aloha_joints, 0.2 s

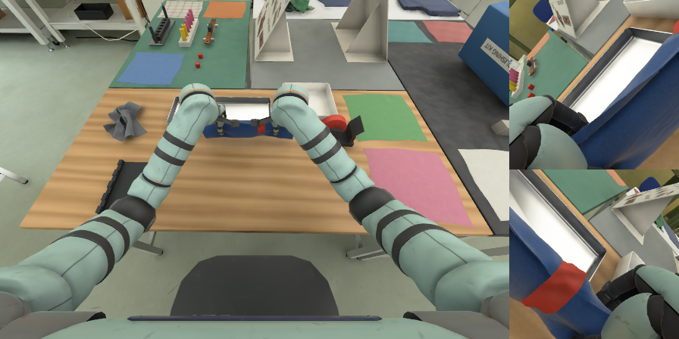R joints 48 14 -28 95 44 -113 80, 565 -68 887, 2 0 -100, 100 -4 2, 17, tips 13 24 105, 18 53 106, 3 53 105. L joints 43 14 -20 97 44 -110 66, 569 105 886, 1 0 -100, -100 4 -1, 18, tips 13 -22 105, 18 -53 106, 3 -52 105. Torso joints 239. Base. Head 0 52. Camera 134 -1 1348, 51 0 -86, 0 -100 0
[0.755, 0.247, -0.348, 1.700, 0.770, -1.920, 1.156, 0.22, 0.013, -0.022, 0.105, 0.018, -0.053, 0.106, 0.003, -0.052, 0.105, 0.830, 0.236, -0.483, 1.660, 0.768, -1.977, 1.391, 0.21, 0.013, 0.024, 0.105, 0.018, 0.053, 0.106, 0.003, 0.053, 0.105, 0.239, 0.000, 0.000, 0.000, -0.001, 0.900]

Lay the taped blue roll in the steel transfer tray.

[0.756, 0.248, -0.347, 1.698, 0.771, -1.919, 1.154, 0.03, 0.013, -0.025, 0.104, 0.018, -0.050, 0.105, 0.003, -0.052, 0.105, 0.831, 0.236, -0.483, 1.657, 0.769, -1.976, 1.390, 0.16, 0.013, 0.027, 0.104, 0.018, 0.051, 0.105, 0.003, 0.052, 0.105, 0.239, 0.003, 0.003, 0.000, 0.000, 0.899]
